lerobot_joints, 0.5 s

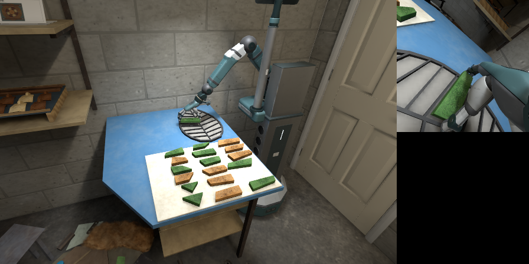R joints -85 34 110 -2 4, 95 579 44, -4 3 -100, 14 99 3, 96, tips 16 -23 116, 21 117 118, 4 116 120. Torso joints 567. Base. Camera -1037 917 711, 79 -28 -54, -32 -95 2
{"j1.pos": -84.8, "j2.pos": 33.6, "j3.pos": 110.1, "j4.pos": -2.3, "j5.pos": 3.8, "grip.pos": 100, "thumb_x.pos": 16.3, "thumb_y.pos": -23.2, "thumb_z.pos": 116.3, "index_x.pos": 21.4, "index_y.pos": 116.8, "index_z.pos": 118.2, "middle_x.pos": 4.4, "middle_y.pos": 115.8, "middle_z.pos": 119.5, "t1.pos": 566.8, "forward.pos": 0.0, "left.pos": 0.0, "turn_left.pos": 0.0}

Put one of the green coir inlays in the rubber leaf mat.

{"j1.pos": -85.0, "j2.pos": 35.0, "j3.pos": 110.5, "j4.pos": -4.1, "j5.pos": 3.5, "grip.pos": 100, "thumb_x.pos": 15.0, "thumb_y.pos": -21.4, "thumb_z.pos": 116.6, "index_x.pos": 21.2, "index_y.pos": 106.7, "index_z.pos": 122.0, "middle_x.pos": 5.0, "middle_y.pos": 112.1, "middle_z.pos": 120.4, "t1.pos": 566.8, "forward.pos": 0.1, "left.pos": 0.0, "turn_left.pos": 0.0}
